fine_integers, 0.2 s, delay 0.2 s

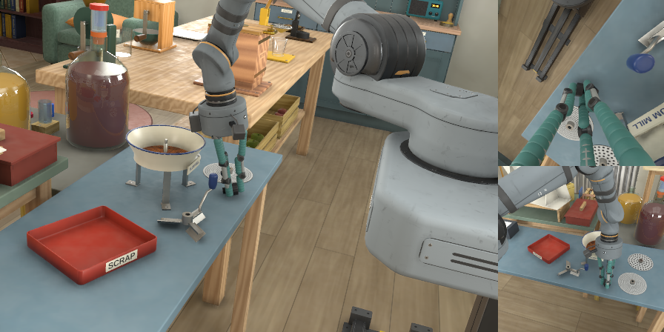R 451 -341 19, -21 -8 -97, 15 98 -11, 19. Camera 168 738 550, 21 -90 -39, -95 -28 12
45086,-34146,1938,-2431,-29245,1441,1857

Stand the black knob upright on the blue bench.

45067,-34134,1935,-2436,-29237,1428,3168
